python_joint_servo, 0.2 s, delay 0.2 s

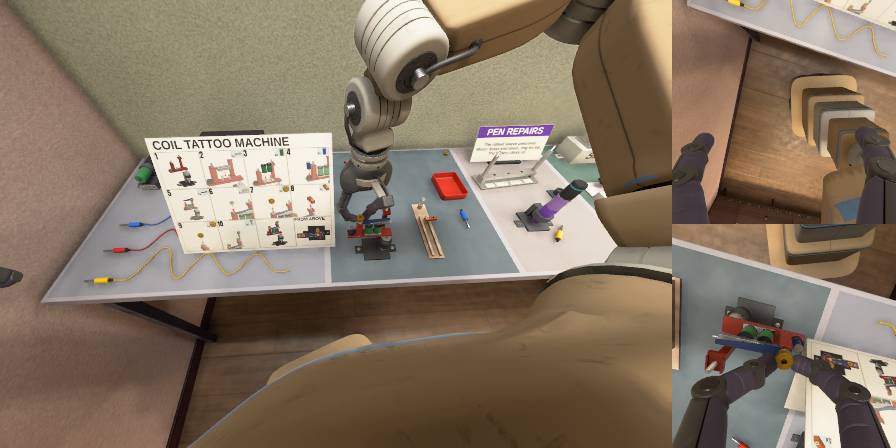R joints 121 25 -112 117 -70 19 98, 346 -191 979, 1 0 -100, 13 99 0, 9, tips 0 -13 145, 0 13 146. L joints 163 38 -123 119 -82 54 -113, 284 298 1166, 0 0 -100, 0 -100 0, 126, tips 0 75 146, 0 -74 147. Torso joints 497. Base. Camera 91 -28 1357, 54 -23 -81, -38 -92 0
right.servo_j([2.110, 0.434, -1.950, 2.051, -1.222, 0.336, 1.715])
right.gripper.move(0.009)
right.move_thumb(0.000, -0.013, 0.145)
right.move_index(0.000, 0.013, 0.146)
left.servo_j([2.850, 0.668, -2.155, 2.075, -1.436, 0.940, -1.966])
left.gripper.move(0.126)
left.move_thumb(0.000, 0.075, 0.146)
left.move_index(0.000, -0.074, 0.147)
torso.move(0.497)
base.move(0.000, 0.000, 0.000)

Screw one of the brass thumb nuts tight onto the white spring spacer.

right.servo_j([2.101, 0.441, -1.927, 2.063, -1.241, 0.337, 2.027])
right.gripper.move(0.000)
right.move_thumb(0.000, 0.015, 0.129)
right.move_index(0.000, -0.027, 0.120)
left.servo_j([2.856, 0.673, -2.152, 2.083, -1.437, 0.943, -1.962])
